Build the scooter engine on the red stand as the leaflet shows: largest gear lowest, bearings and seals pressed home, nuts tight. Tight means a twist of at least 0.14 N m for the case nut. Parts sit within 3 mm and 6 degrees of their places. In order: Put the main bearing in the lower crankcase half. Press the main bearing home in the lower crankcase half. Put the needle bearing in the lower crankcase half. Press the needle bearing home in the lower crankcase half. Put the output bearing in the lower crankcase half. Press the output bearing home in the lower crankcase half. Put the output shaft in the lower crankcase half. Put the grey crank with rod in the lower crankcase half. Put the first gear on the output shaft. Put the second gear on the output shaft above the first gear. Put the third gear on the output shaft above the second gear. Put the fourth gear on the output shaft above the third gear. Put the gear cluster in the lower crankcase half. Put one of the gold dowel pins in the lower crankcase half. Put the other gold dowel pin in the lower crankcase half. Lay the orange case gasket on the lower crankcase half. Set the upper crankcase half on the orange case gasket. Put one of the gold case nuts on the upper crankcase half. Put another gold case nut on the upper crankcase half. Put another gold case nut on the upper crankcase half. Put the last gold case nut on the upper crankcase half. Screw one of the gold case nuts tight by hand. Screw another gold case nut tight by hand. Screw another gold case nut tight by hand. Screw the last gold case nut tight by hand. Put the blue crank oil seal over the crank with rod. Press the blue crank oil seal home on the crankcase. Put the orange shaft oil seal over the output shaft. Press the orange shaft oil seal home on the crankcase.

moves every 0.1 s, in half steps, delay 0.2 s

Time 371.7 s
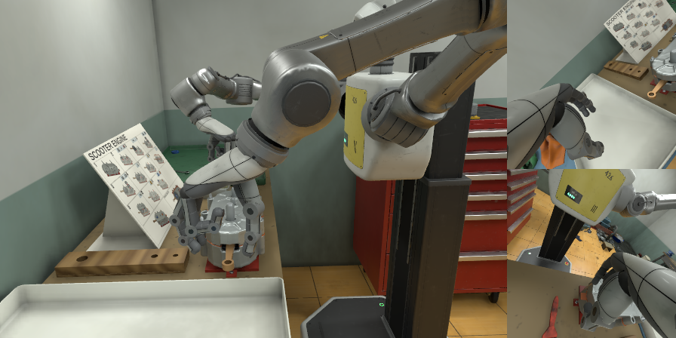C517 R479569508500600498587499451020t515525623i517576624m507547581r489543572e491523596 L489555361500600500596500474058t513486634i526412635m507412635r489456571e593475371

R484498610501528498500t501504500e544494596
R484500613501528498500t501505500e547490589 Le495504496
R484500613501526498500t500503499i500496499m500500499r500500499e551492584
R485500612501526498500i500499500r499500500e552494574
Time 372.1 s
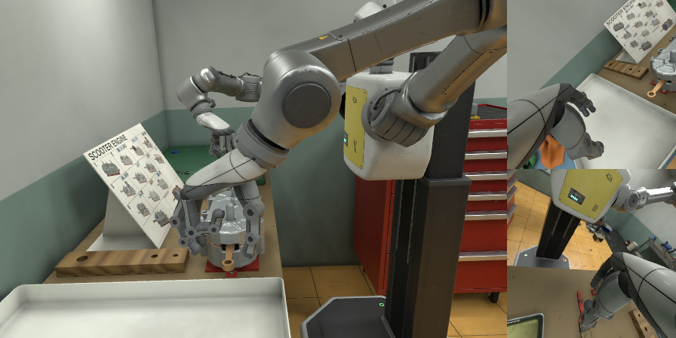C517 R475569531501600498575498434013t516529623i518571624m507547581r489543572e501522617 L489555361500600500596500474058t513486634i526412635m507412635r489456571e593475371

R484496610503528500500t500501500r499500500 Le496502499
R484502610503532500500i500501500m500500501r500500501
R484504610501534498500r501500500
R485516612501532498500
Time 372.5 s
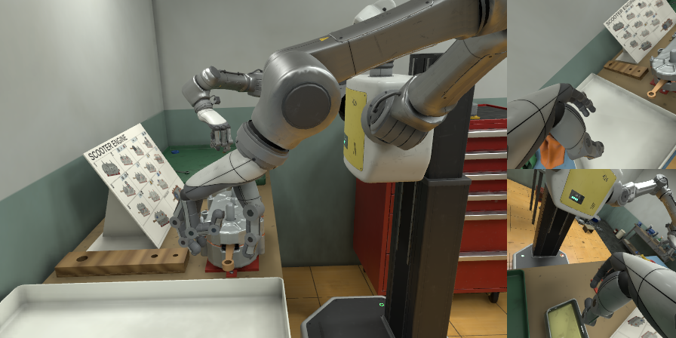C517 R472569551501600499563499422011t516531622i518570624m507547580r489543571e510520630 L489555361500600500596500474058t513486634i526412635m507412635r489456571e593477371

R484518610501528498500
R485526606503526500500
R486532604503524500500
R484540603503522500500e542506528
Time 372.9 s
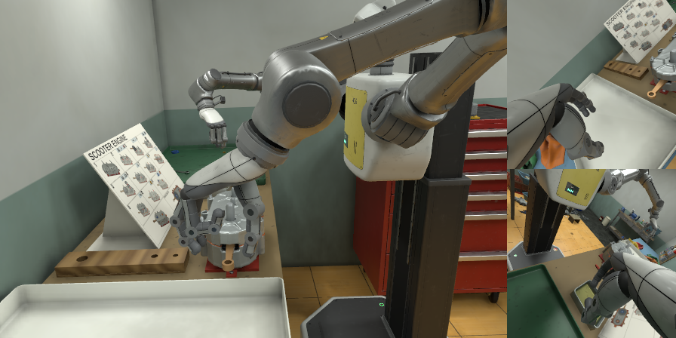C517 R468573577502600499541498409011t516531622i518570624m507546580r490543571e526520645 L489555361500600500596500474058t513486634i526412635m507412635r489456571e593476371

R486544602501524498500e531504522
R484546600500526500500
R486548599502526501500
R487548597503526500500
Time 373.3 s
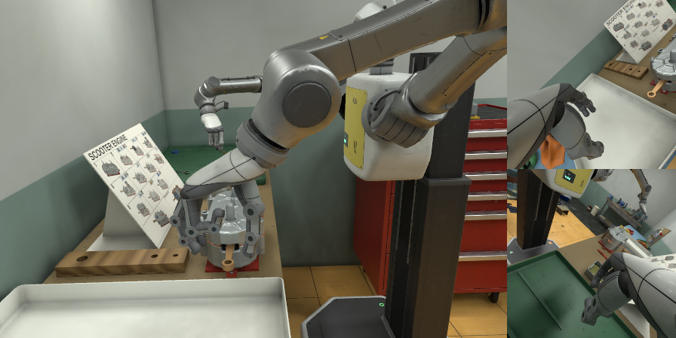C517 R464582598503600499524498403011t516531622i518570624m507546580r490543571e534522650 L489555361500600500596500474058t513486634i526412635m507412635r489456571e593475371

R488544593503524500500
R489540583502522501500
R491536572502520501500
R491528559503518500500e500506500
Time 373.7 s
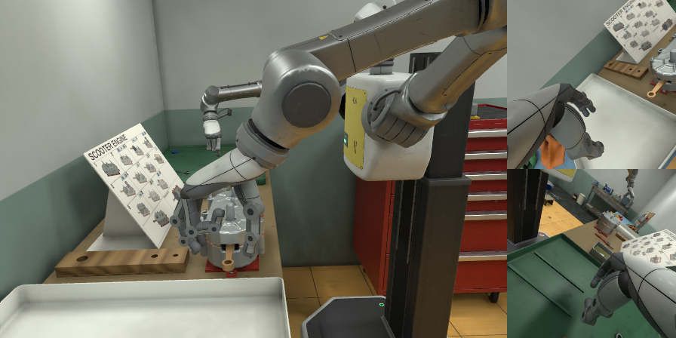C517 R462591616503600499509499400011t516531622i518570624m507546580r490543571e538525653 L489555361500600500596500474058t513486634i526412635m507412635r489456571e593475371

R493522547503514500500
R497514534502510501500
R500512524502506501500
R499504513
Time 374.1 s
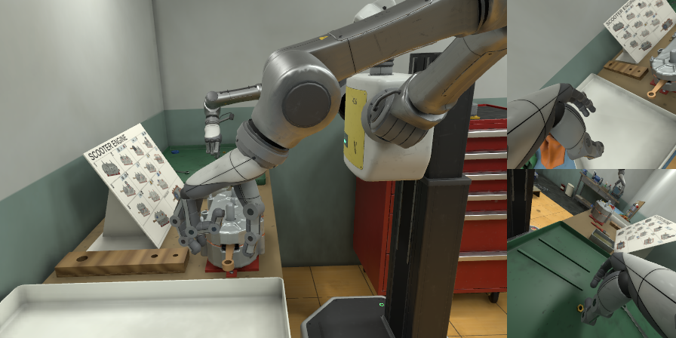C517 R460597628503600500497500400011t516531622i518570624m507546580r490543571e539526653 L489555361500600500596500474058t513486634i526412635m507412635r489456571e593476371

hold
R501498498500500500500
hold
hold
hold
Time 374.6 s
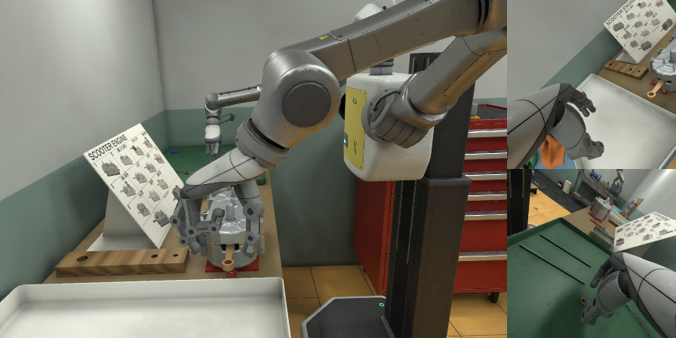C517 R460598630503600500495500400011t516531622i518570624m507546580r490543571e540527653 L489555361500600500596500474058t513486634i526412635m507412635r489456571e593476371

hold
R500514500
R499530502500498500500
R499538502
R499534502
R500526500
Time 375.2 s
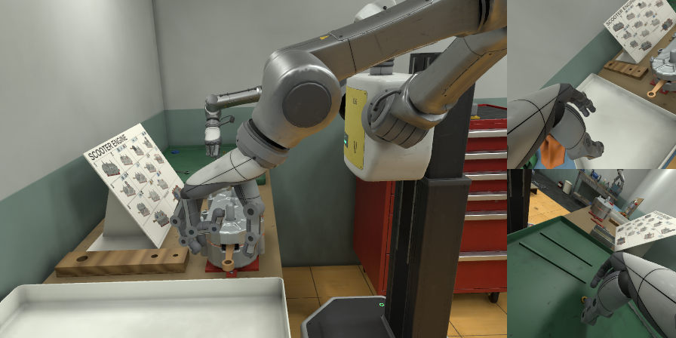C517 R459603630503600500495500400011t516531622i518570624m507546580r490543571e538530653 L489555361500600500596500474058t513486634i526412635m507412635r489456571e593476371

R503518500
hold
hold
R502498501
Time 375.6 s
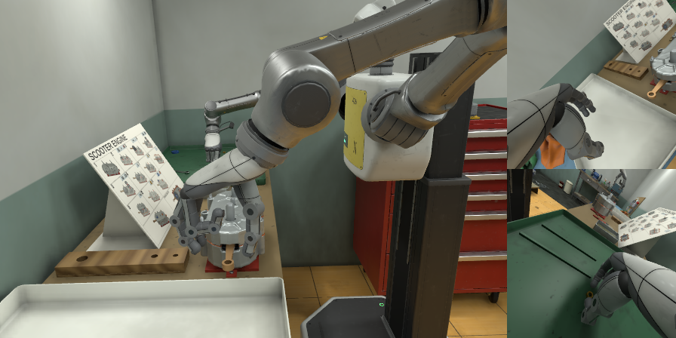C517 R459608630503600500495500400011t516531622i518570624m507546580r490543571e537533652 L489555361500600500596500474058t513486634i526412635m507412635r489456571e593476371

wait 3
Rt500502500i500498500
Rt501505500i500495500
Rt501505500
Rt501505500i501495500
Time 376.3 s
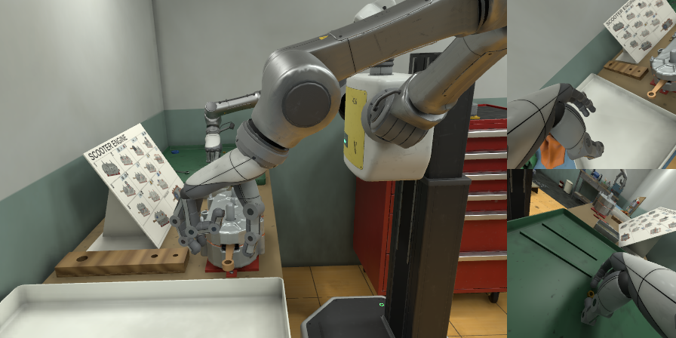C517 R459608630503600500496500400010t517532622i518570624m507546580r490543571e537533652 L489555361500600500596500474058t513486634i526412635m507412635r489456571e593476371

Rt501505500i501495500
Rt501505500i501495500
Rt501505500i500495500
R503500500t500501499i500499499
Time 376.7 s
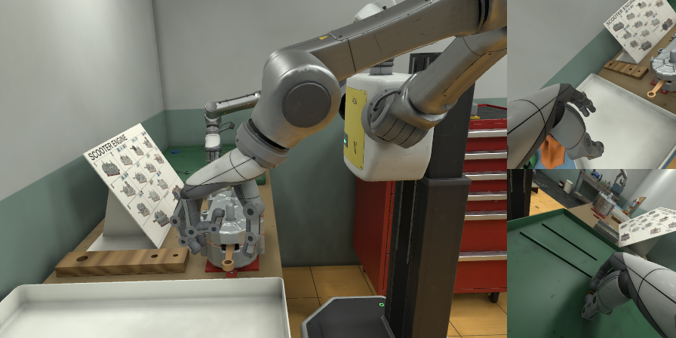C517 R459608630503600500496500400000t518539622i519563624m507546580r490543571e537533652 L489555361500600500596500474058t513486634i526412635m507412635r489456571e593476371

Rt500504498i500496497m500501498r500500498
Rt501505498i501495497m500500496r500500497
Rr500500497
Rm500500497r500500497
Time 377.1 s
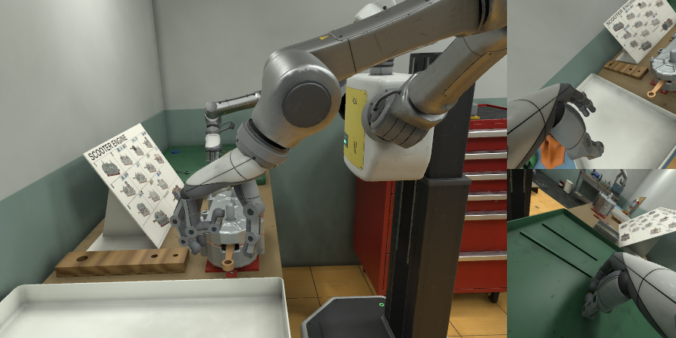C517 R459608630503600500495500400000t518539622i519562624m507547580r490543571e538533652 L489555361500600500596500474058t513486634i526412635m507412635r489456571e593476371

Rm500500497r500500497
Rm500500497r500500497
Rm500500497r500500497
R502498501m500500497r500501497
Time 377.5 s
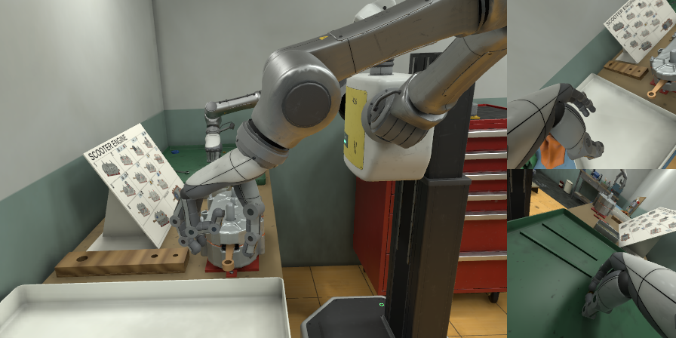C517 R459608630503600500495500400000t518539623i519562624m507547575r490543567e538533652 L489555361500600500596500474058t513486634i526412635m507412635r489456571e593476371

R502492501
R503484500m500501498r499501499
R503480497m500501498r499502499
R504480490
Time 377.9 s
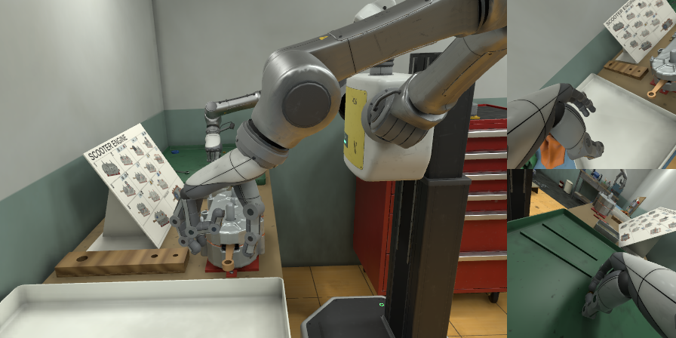C517 R459607630503600500496500400000t518539623i519562624m507547571r490544563e538532652 L489555361500600500596500474058t513486634i526412635m507412635r489456571e593476371

R504480474
R504476459500498500500
R506468441
R506460426
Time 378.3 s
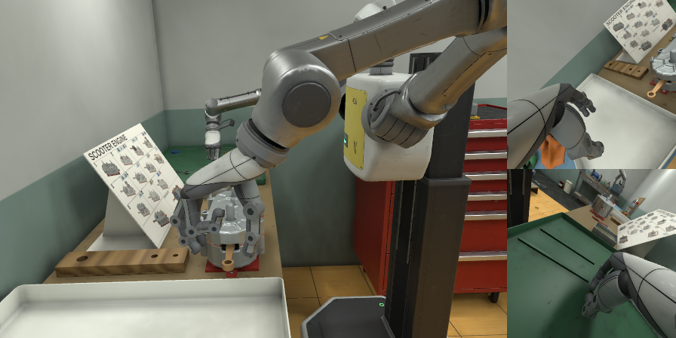C517 R459604628503600500495500400000t518539623i519562624m507548570r489546562e539530653 L489555361500600500596500474058t513486634i526412635m507412635r489456571e593476371

R507454410499498502500e495476496
R507450403
R507448400
R507446400498498499500
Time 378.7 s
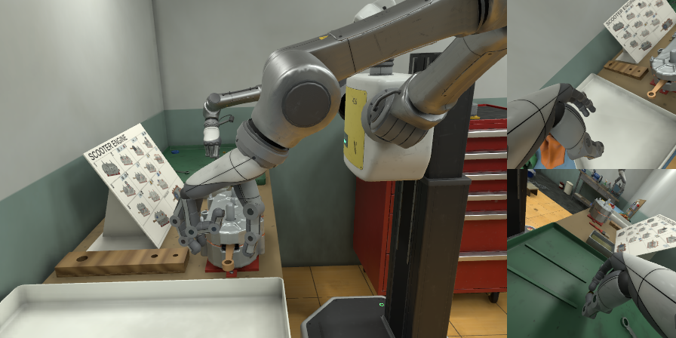C517 R460596613503600500497501400000t518539623i519562624m507548570r489546562e539526653 L489555361500600500596500474058t513486634i526412635m507412635r489456571e593476371

R509448399
R509448399e469480481
R507450400497498500500
R509452399
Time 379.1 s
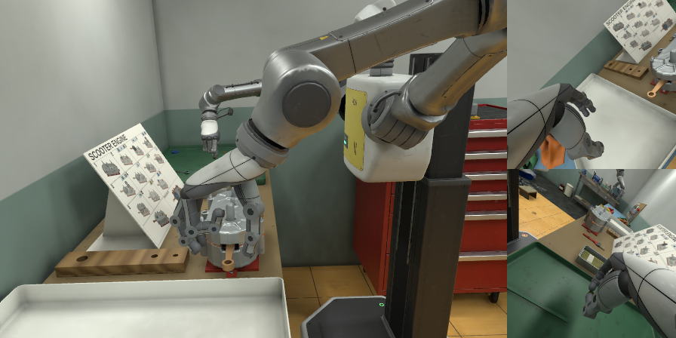C517 R461586592503600501498501400000t518539623i519562624m507548570r489546562e536523651 L489555361500600500596500474058t513486634i526412635m507412635r489456571e593476371

R508460396
R508466393499498502500
R508474393e446496458
R510478392e446490453
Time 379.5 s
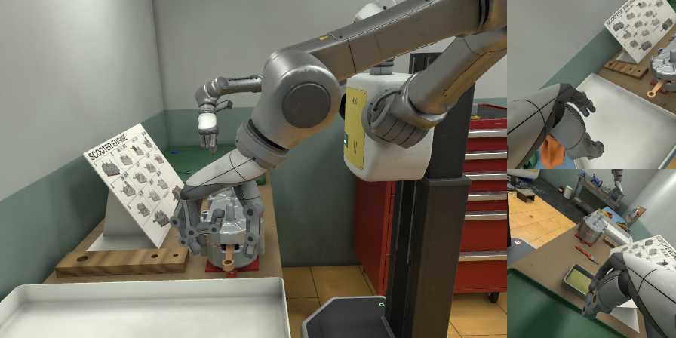C517 R463575567503600500499500400000t518539623i519562624m507548570r489546562e526520644 L489555361500600500596500474058t513486634i526412635m507412635r489456571e593476371

R510486392498498499500
R508492390
R509494389499498502500
R509498389
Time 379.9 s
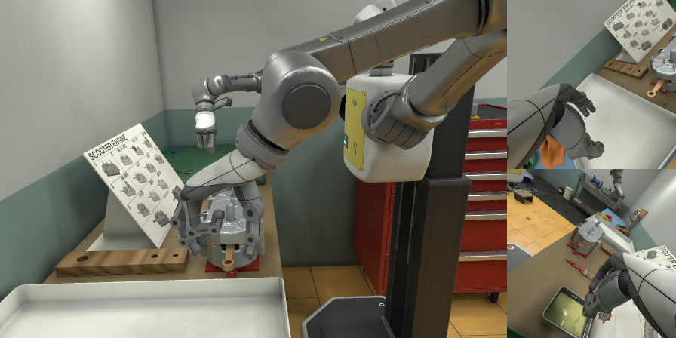C517 R464572547503600500500500400000t518539623i519562624m507548570r489546562e517519637 L489556361500600500596500474058t513486634i526412635m507412635r489456571e593477371

R511498390499498502500e444500427
R508498390e448498426
R508498390e450500420
R508500390497498500500e453506414
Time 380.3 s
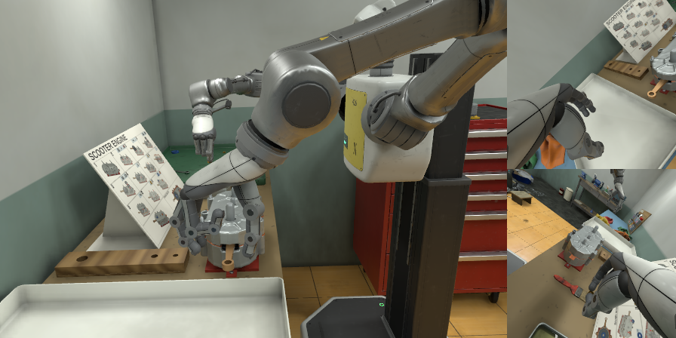C517 R466571520503600501502501400000t518539623i519562624m507548570r489546562e502519619 L489555361500600500596500474058t513486634i526412635m507412635r489456571e593476371

R508500390e457502409
R508498390499498502500
R508498390
R508498390t500506497i500496498
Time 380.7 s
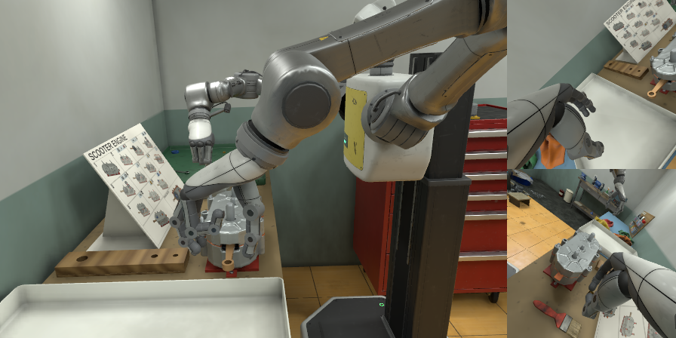C517 R467571496504600501503500400000t518539623i519562624m507548570r489546562e493518600 L489555361500600500596500474058t513486634i526412635m507412635r489456571e593476371

R508498390497498503500
R508498390e483500395
R507498392499498502500e490498396
R507500397499498502500e494506394
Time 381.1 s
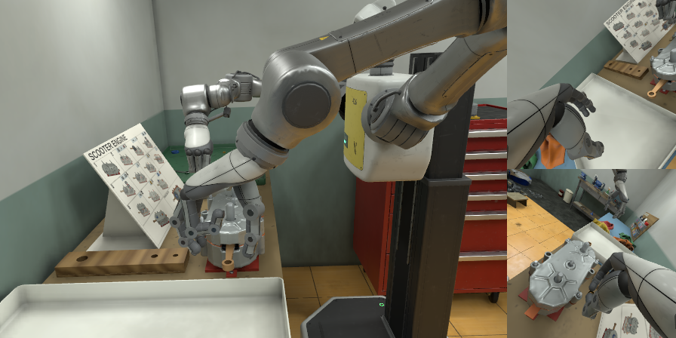C517 R468571476503600501505500400000t518540622i519563624m507548570r489546562e489519584 L489555360500600500596500474058t513486634i526412635m507412635r489456571e593476371

R508502406e499508401
R507506419e504508416
R504510435e507510431
R502514449e508514446
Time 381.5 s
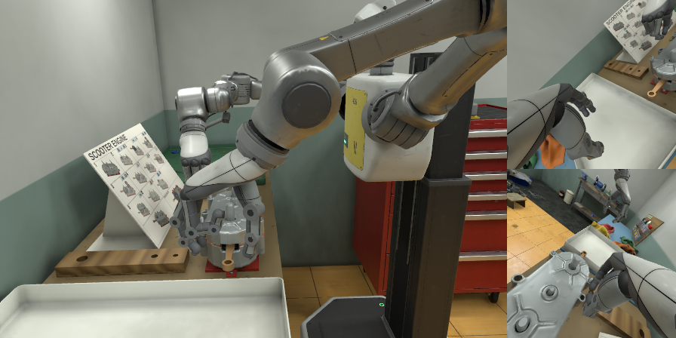C517 R470572453504600501506501400000t518540622i519563624m507548570r489546562e487519563 L489555360500600500596500474058t513486634i526412635m507412635r489456571e593475371

R502510464
R503508476t500505499i501494498
R502504489
hold
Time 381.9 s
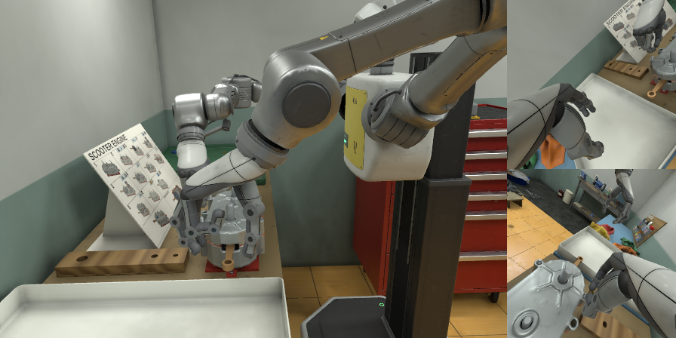C517 R470574441503600500506500400000t518540622i519563624m507548570r489546562e489521550 L489555360500600500596500474058t513486634i526412635m507412635r489456571e593475371

hold
hold
Rt500505498
hold
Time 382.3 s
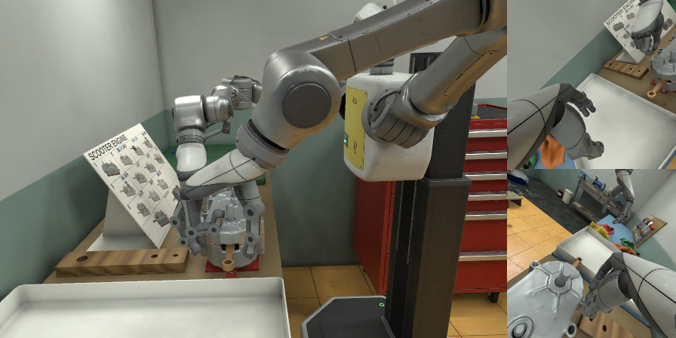C517 R470575439503600500506500400000t518540623i519562624m507548570r489546562e489521549 L489555361500600500596500474058t513486634i526412635m507412635r489456571e593475371

R503498503500498500500t500505498
Rt500505498
Rt500505498
R502498501t500505498
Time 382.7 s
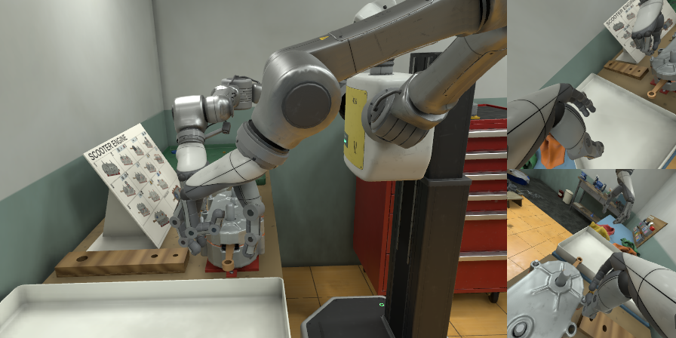C517 R470575440503600500507500400000t518540622i519562624m507548570r489546562e489521549 L489555360500600500596500474058t513486634i526412635m507412635r489456571e593475371

Rt500505498
R500506503t500505498
R499516502t500505498
R499518502t500505498
R502514501t499505498
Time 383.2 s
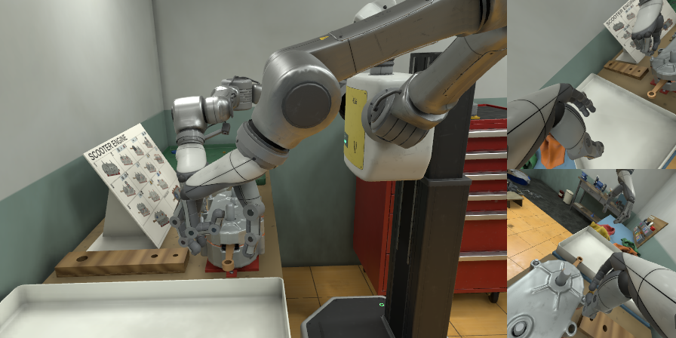C517 R470576440503600500507500400000t518540622i519563624m507548570r489546562e489522549 L489555360500600500596500474058t513486634i526412635m507412635r489456571e593475371

R503508503t499505498
Rt499505498
Rt499505498
Rt499505498
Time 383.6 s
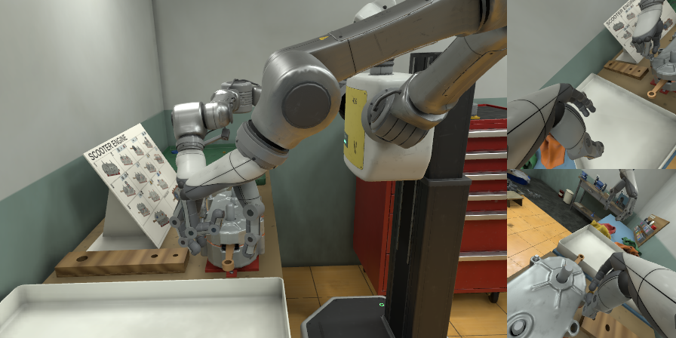C517 R469579439503600500507500400000t518540622i519563624m507548570r489546562e489524549 L489555360500600500596500474058t513486634i526412635m507412635r489456571e593475371

Rt499505498
Rt499505498
R503500503t499505498
R503502503t499505498
R502502501t499505498
R502502501t499505498
Rt499505498
R503502503t499505498
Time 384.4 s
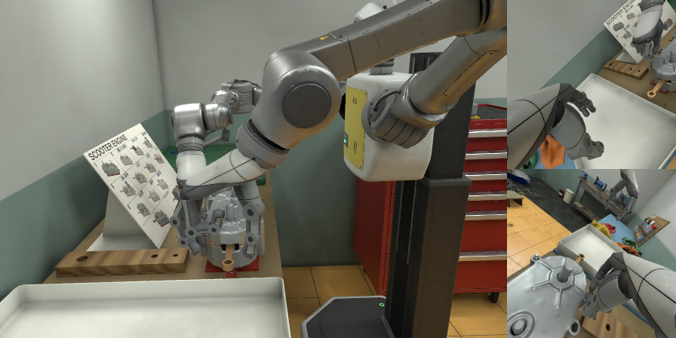C517 R469580439503600500507500400000t518540622i519563624m507548570r489546562e489524549 L489555361500600500596500474058t513486634i526412635m507412635r489456571e593475371

R503502503t499505498
Rt499505498
R502500501t499505498
Rt499506498
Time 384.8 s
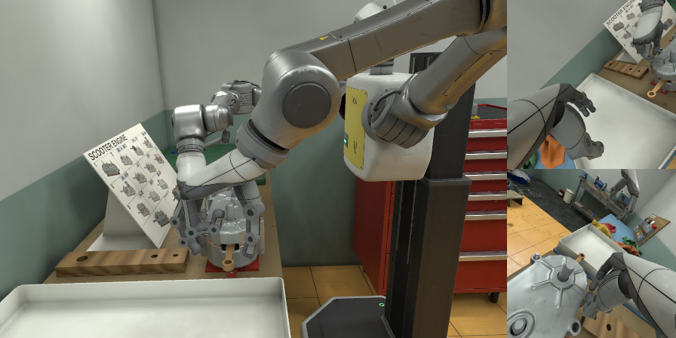C517 R470581440503600500507500400000t518539622i519562624m507548570r489546562e489525549 L489555361500600500596500474058t513486634i526412635m507412635r489456571e593475371

Rt499506498
Rt499506498
Rt499506498
R502498501t499504498i501496498
Rt500501499i500499499
Rt500499500i500501500
hold
Rt500499500i500502500
Rt499497500i499503500m500499503r500499503
Rt499494500i499506500m500499506r500499505
R503498503m500500507r500499506
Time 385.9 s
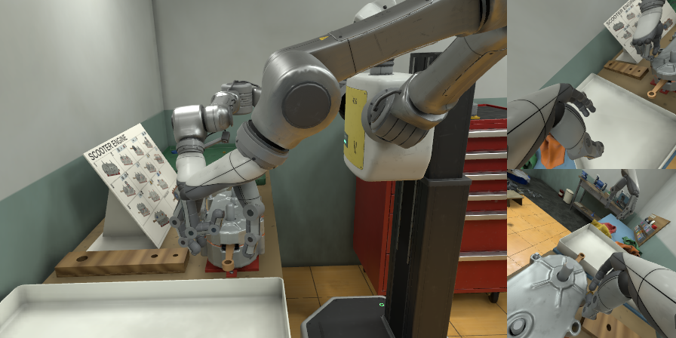C517 R469581439503600500507500400001t518538622i519563624m507548570r489546562e489525549 L489555360500600500596500474058t513486634i526412635m507412635r489456571e593475371

Rm500500506r500499505
Rt500499500m500499503r501499504
R502494504t500499500i500501500m500500502
R504480511500504500500t499495500i499504500m500501502
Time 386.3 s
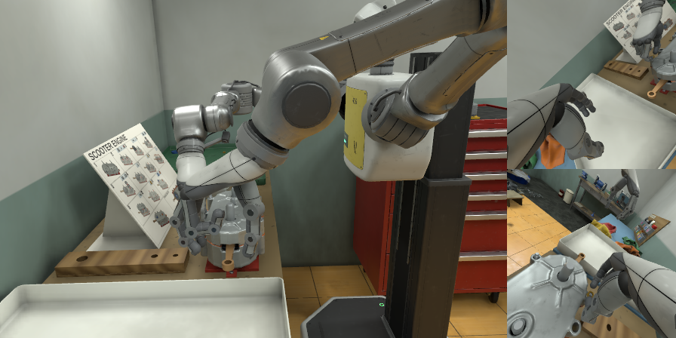C517 R469581439503600500507500400009t517533622i518569624m507547578r489544569e489525549 L489555360500600500596500474058t513486634i526412635m507412635r489456571e593475371

R504462522500510500500t499492500i499508500
R503448545500516500500t498490500i499510500
R498442570500520500500t498489501i499510501
R489456589500520500500t498489504i499510504e496462584
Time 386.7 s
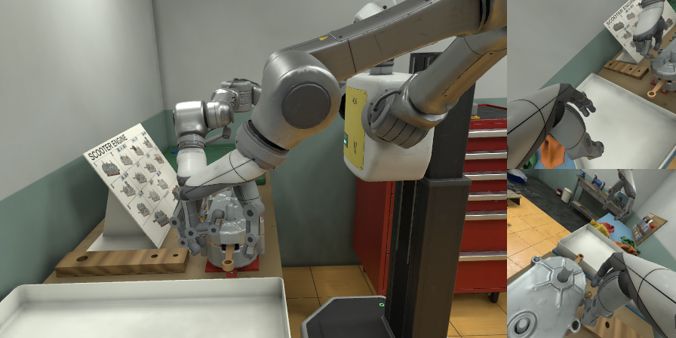C517 R470576442503600500502500400018t516527622i517575624m507547580r490544571e488520555 L489555360500600500596500474058t513486634i526412635m507412635r489456571e593475371

R478472595500520500500t498489508i500510508
R479486582500526500500t497490510i500509509
R482494564501534498500t498492506i500508506
R480498565501538498500t499496503
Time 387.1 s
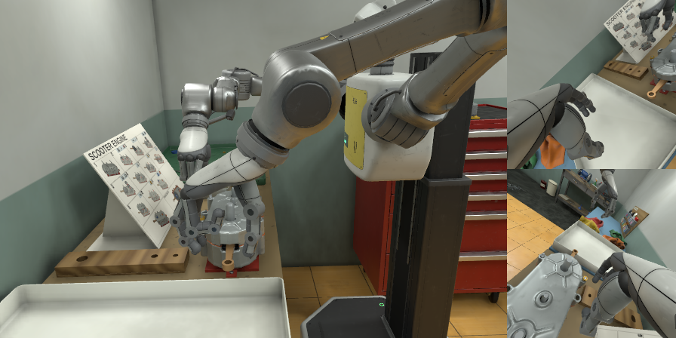C517 R466568460502600499486499401040t513512629i516590631m507547580r490544571e488514573 L489555361500600500596500474058t513486634i526412635m507412635r489456571e593475371

R474498581502538501500t500498501
R469500600502536501500
R466500609500536500500
R465498610500536500500e524494582
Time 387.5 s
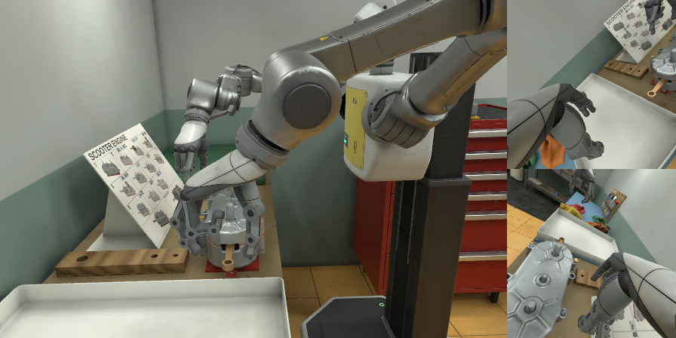C517 R461568475502600499460500408049t511506634i516596635m507547580r490544571e490513588 L489555360500600500596500474058t513486634i526412635m507412635r489456571e593475371

R464498609503536500500
R464498609503536500500
R465500610502536501500
R465498610502536501500
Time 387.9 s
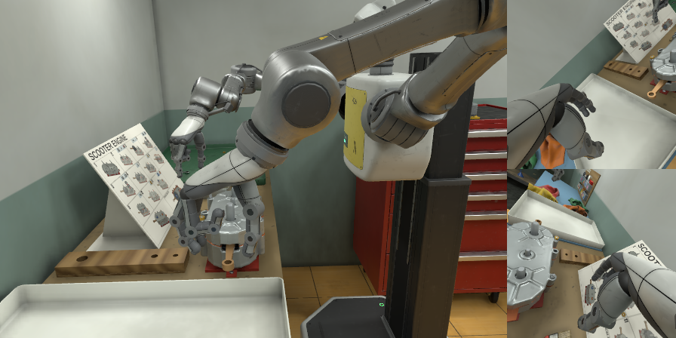C517 R453568498502600499438500422049t511506634i516596635m507547580r490544571e496512606 L489555361500600500596500474058t513486634i526412635m507412635r489456571e593475371

R467498611502536501500
R469498611501538498500e537492558
R474500612501538498500
R481498613502538501500
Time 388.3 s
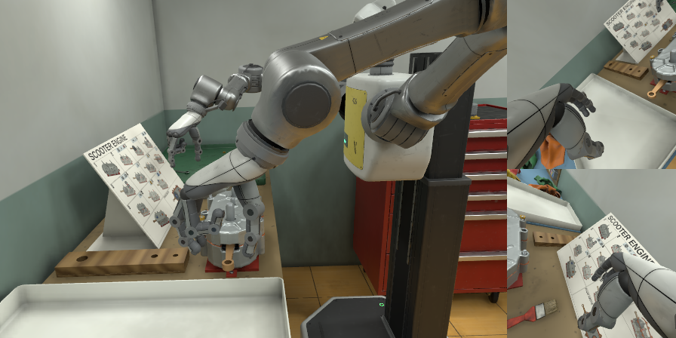C517 R446568521501600499419500441049t511506634i516596635m507547580r490544571e504512620 L489555361500600500596500474058t513486634i526412635m507412635r489456571e593476371

R485500614502538501500
R490498616502540501500
R494498614502540501500e546492548
R501498612503538500500
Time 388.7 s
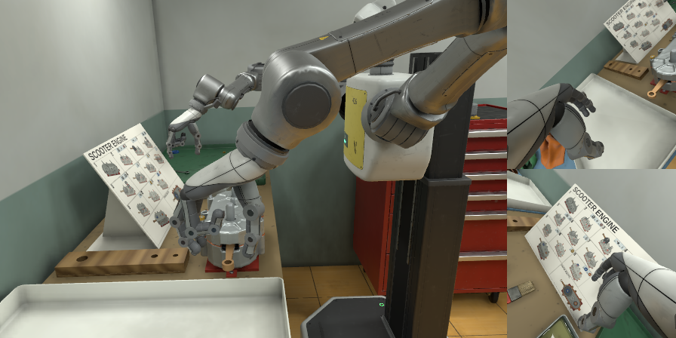C517 R441568545500600499406500466049t511506634i516596635m507547580r490544571e514512633 L489555361500600500596500474058t513486634i526412635m507412635r489456571e593476371

R505498610503538500500
R511500613500538500500
R515500614500538500500
R522498615501536498500e558490540
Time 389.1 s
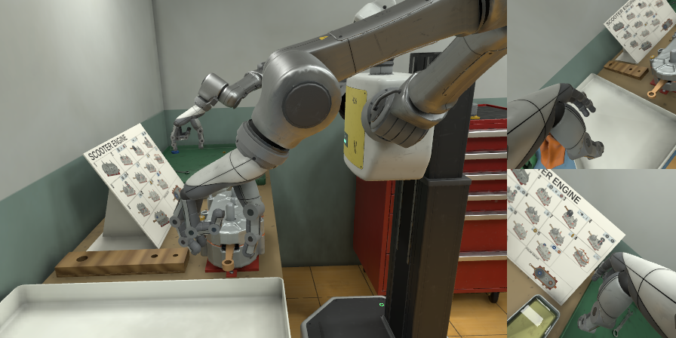C517 R442568568500600500400500494049t511506634i516596635m507547580r490544571e525511642 L489555360500600500596500474058t513486634i526412635m507412635r489456571e593475371

R529500613501536498500e559484536
R535500610500536500500
R535498602500532500500
R524500566501520498500
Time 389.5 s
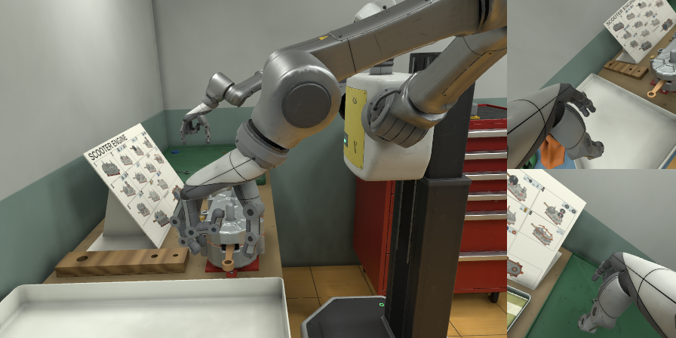C517 R445568589500600499402500517049t511506634i516596635m507547580r490544571e535509649 L489555361500600500596500474058t513486634i526412635m507412635r489456571e593476371

R510500525501508498500
hold
hold
hold
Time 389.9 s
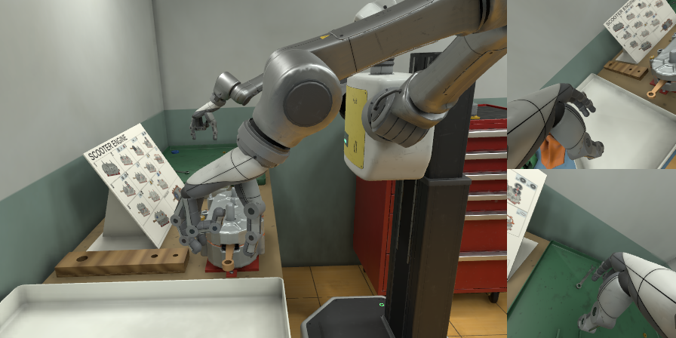C517 R450568604500600499406501533049t511506634i516596635m507547580r490544571e543508653 L489555361500600500596500474058t513486634i526412635m507412635r489456571e593476371

hold
R503498500
R501498498
hold
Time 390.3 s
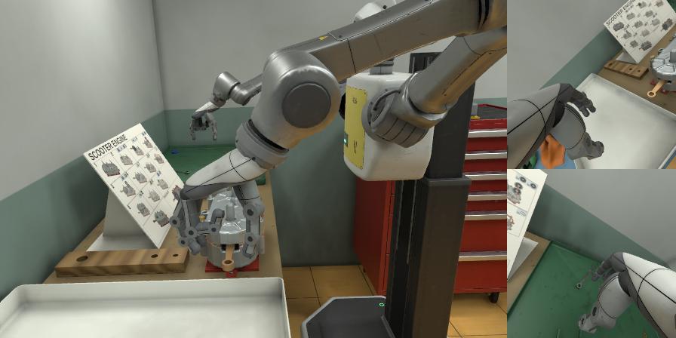C517 R450568603500600499405501533049t511506634i516596635m507547580r490544571e543508653 L489555361500600500596500474058t513486634i526412635m507412635r489456571e593475371

hold
hold
R523498544500514500500
R543498585500528500500
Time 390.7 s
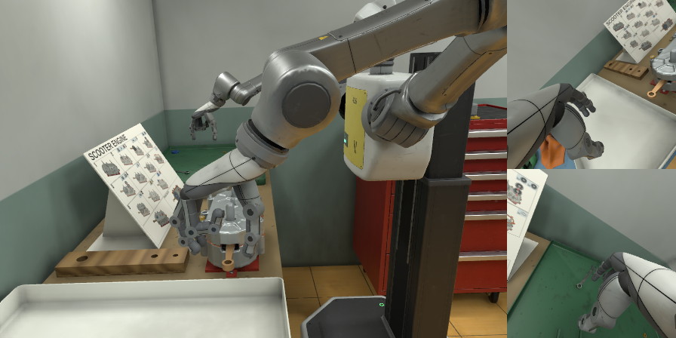C517 R450568603500600499405501533049t511506634i516596635m507547580r490544571e543508653 L489555361500600500596500474058t513486634i526412635m507412635r489456571e593475371

R556498607500534500500
R558500604498534499500
R561500601498534499500
R563500598500532500500
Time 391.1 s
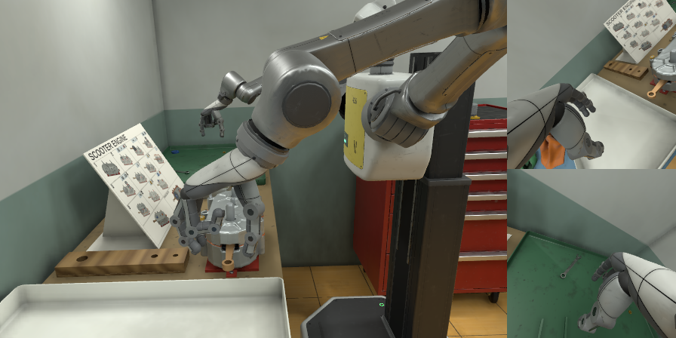C517 R459568620500600499413501550049t511506634i516596635m507547580r490544571e553506657 L489555361500600500596500474058t513486634i526412635m507412635r489456571e593475371

R565498596501532498500
R566498595501532498500
R566498595501532498500
R566498595500532500500
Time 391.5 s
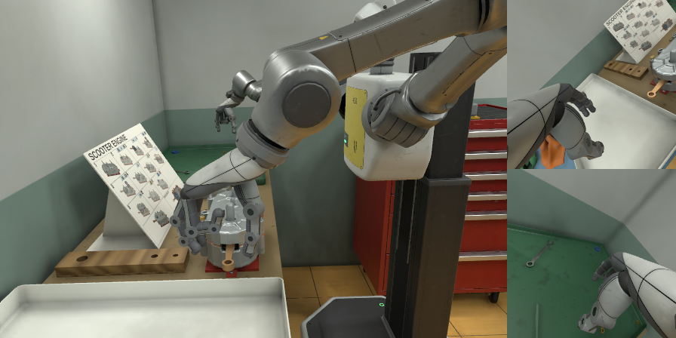C517 R472568640500600498428501569049t511506634i516596635m507547580r490544571e570502660 L489555361500600500596500474058t513486634i526412635m507412635r489456571e593476371

R565500596498532499500
R565500593500532497500
R555500580501534498500
R544502565500536500500
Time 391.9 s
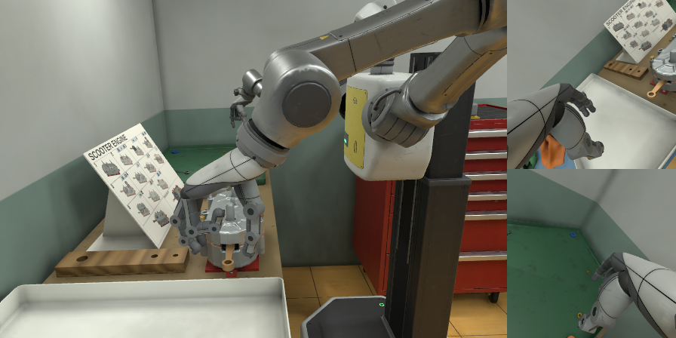C517 R487568662500600497448503585049t511506634i516596635m507547580r490544571e587497659 L489555361500600500596500474058t513486634i526412635m507412635r489456571e593476371

R538506560501536498500
R538512563501534498500
R541526575501530498500e509508502
R544540586500526500500
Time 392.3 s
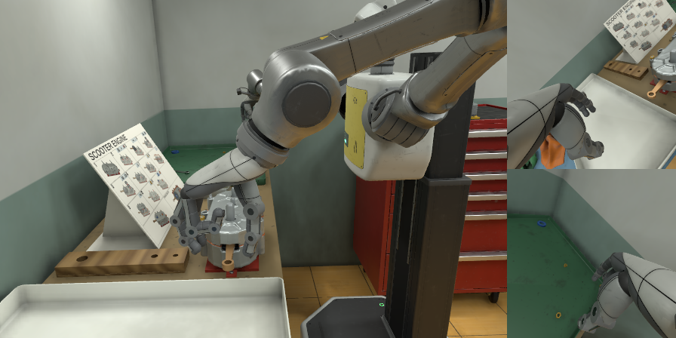C517 R494569674500600497468503595049t511506634i516596635m507547580r490544571e590496659 L489555361500600500596500474058t513486634i526412635m507412635r489456571e593476371

R537554588500522500500
R531564583500522500500
R517566568500520500500
R510562556501518498500
